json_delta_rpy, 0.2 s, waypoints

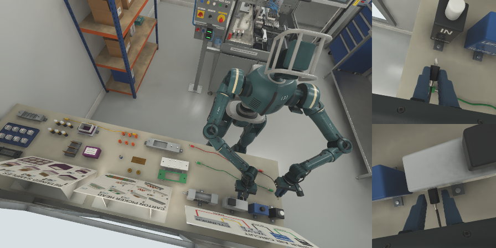R 598 -19 54, 43 14 -89, -1 -99 -16, 27. L 540 193 80, 43 -1 -90, 1 -100 2, 15. Base. Camera 813 -429 1099, -52 0 -85, -18 98 10

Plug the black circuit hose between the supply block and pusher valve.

{"right": {"position": {"x": -1.0, "y": -1.0, "z": 1.0}, "rotation": {"roll": -0.3, "pitch": -0.4, "yaw": -0.4}}, "left": {"position": {"x": 0.1, "y": 0.0, "z": -0.2}, "grip": 0.00}, "base": {"forward": 0.1, "left": 0.2, "turn_left": 0.0}}
